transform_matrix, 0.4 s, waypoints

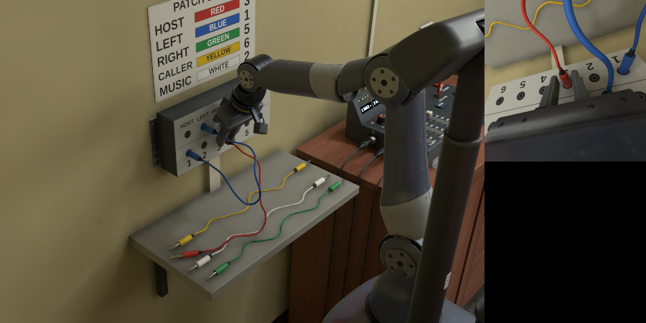R 571 51 197, 45 3 -89, -8 100 0, 25. Camera -412 912 953, 62 -58 -53, -68 -73 0
matrix: -0.892 -0.076 0.446 0.571 -0.069 0.997 0.033 0.051 -0.447 -0.001 -0.895 0.197; gripper: 0.025

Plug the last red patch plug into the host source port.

matrix: -0.891 -0.077 0.447 0.562 -0.069 0.997 0.033 0.051 -0.448 -0.002 -0.894 0.212
